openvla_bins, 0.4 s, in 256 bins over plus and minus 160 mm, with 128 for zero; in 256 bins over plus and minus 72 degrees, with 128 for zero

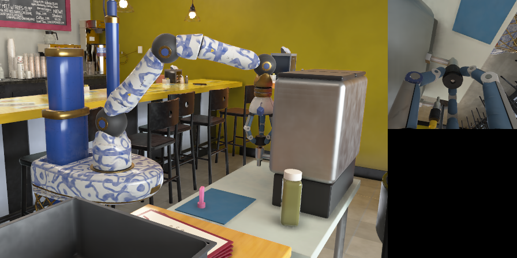R 231 34 1303, 0 97 25, -72 -17 67, 33, tips 0 -24 146, 21 13 146, -21 13 146. Base. Camera 1215, 2 -98 -21

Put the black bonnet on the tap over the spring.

128 131 128 128 128 128 32 128 128 128 128 128 128 128 128 128 128 128 128
